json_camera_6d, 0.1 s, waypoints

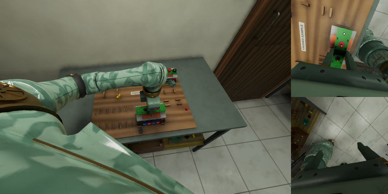R 526 310 348, 0 58 82, 84 44 -31, 110. L 24 48 564, 0 57 82, 14 81 -57, 35. Base. Head 32 55. Camera 608, 0 -58 -82
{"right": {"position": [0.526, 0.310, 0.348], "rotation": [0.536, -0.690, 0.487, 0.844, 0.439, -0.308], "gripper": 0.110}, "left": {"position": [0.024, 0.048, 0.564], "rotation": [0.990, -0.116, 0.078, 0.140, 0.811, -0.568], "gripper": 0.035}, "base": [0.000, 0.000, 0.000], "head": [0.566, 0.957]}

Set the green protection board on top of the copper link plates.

{"right": {"position": [0.526, 0.311, 0.348], "rotation": [0.536, -0.690, 0.486, 0.844, 0.439, -0.308], "gripper": 0.110}, "left": {"position": [0.025, 0.050, 0.567], "rotation": [0.990, -0.118, 0.081, 0.143, 0.812, -0.565], "gripper": 0.000}, "base": [0.000, 0.000, 0.000], "head": [0.566, 0.957]}
